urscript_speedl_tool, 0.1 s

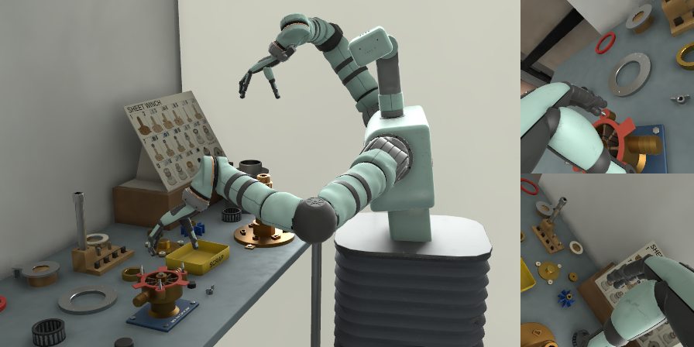R -4 225 1680, 0 100 0, -98 0 20, 81, tips 13 -10 103, 18 89 104, 3 90 105. L -207 530 1315, 0 100 0, 97 0 23, 81, tips 12 10 103, 17 -89 104, 3 -88 105. Base. Camera 667, 0 26 97, 100 1 0

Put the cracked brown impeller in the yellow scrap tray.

speedl(in_tool([0.000, 0.000, 0.000, 0.00, 0.00, 0.00]), a=5) # right
rq_move(0) # right
set_thumb([0.000, 0.000, 0.000]) # right
set_index([0.000, 0.000, 0.000]) # right
set_middle([0.000, 0.000, 0.000]) # right
speedl(in_tool([-0.021, -0.015, 0.000, 0.00, 0.00, 0.00]), a=5) # left
rq_move(27) # left
set_thumb([0.000, -0.072, 0.011]) # left
set_index([-0.001, 0.047, 0.004]) # left
set_middle([0.000, 0.059, 0.000]) # left
set_base([0.000, 0.000, 0.00])
